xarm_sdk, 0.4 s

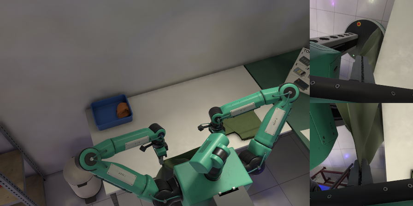R 256 -158 215, -37 -2 -93, 93 1 -37, 3. L 255 183 227, -37 1 -93, 93 1 -37, 2. Base. Camera -357 417 1650, 57 -19 -80, -32 -95 -1
right.set_servo_cartesian([255.7, -158.2, 214.5, -158.1, 0.6, 90.9])
right.set_gripper_position(26)
left.set_servo_cartesian([255.3, 183.2, 226.7, -158.0, -0.7, 90.4])
left.set_gripper_position(17)
base.move(0.0, 0.0, 0.0)

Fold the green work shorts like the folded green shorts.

right.set_servo_cartesian([295.3, -157.2, 177.7, -158.5, 0.3, 90.9])
right.set_gripper_position(18)
left.set_servo_cartesian([294.8, 184.1, 189.9, -158.6, -0.5, 89.9])
left.set_gripper_position(0)
